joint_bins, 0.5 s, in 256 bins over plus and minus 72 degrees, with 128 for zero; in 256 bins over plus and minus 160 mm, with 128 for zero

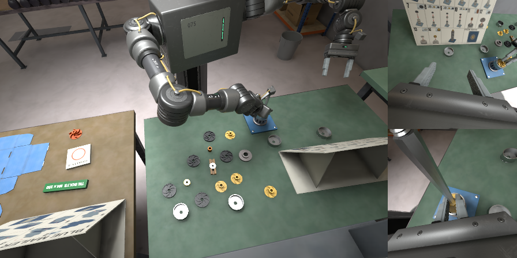R joints 85 5 -104 97 -32 6 -105, 417 158 97, -20 68 -71, 96 28 0, 16. L joints 116 95 -108 120 -53 8 -96, 459 464 215, 58 -40 -71, -57 -82 0, 76. Torso joints 673. Base. Camera 845 -352 790, -55 20 -81, 41 91 -5

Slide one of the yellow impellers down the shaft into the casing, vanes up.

125 128 127 126 129 128 125 61 128 128 128 128 128 128 128 176 128 128 128 128
